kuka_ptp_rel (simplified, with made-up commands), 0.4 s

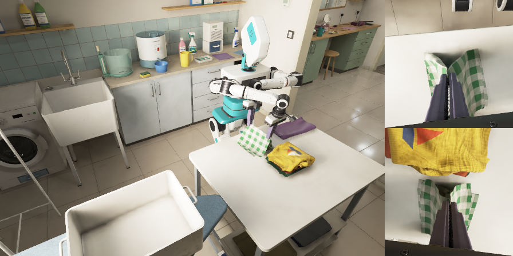R joints 115 19 -115 68 -57 92 35, 515 -133 132, -15 -2 -99, 14 -99 0, 2. L joints 105 -10 -86 86 -82 88 105, 353 -156 130, 11 -9 -99, -14 98 -11, 4. Torso joints 264. Base. Camera 1318 -961 952, -76 31 -57, 40 92 -3

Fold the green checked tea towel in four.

R: PTP_REL {A1 -1.15, A2 3.85, A3 -2.73, A4 3.08, A5 -1.49, A6 -3.28, A7 -1.96}
R: GRIP(0.7)
L: PTP_REL {A1 -4.43, A2 0.81, A3 -1.69, A4 2.01, A5 -5.02, A6 -8.25, A7 1.46}
L: GRIP(0.0)
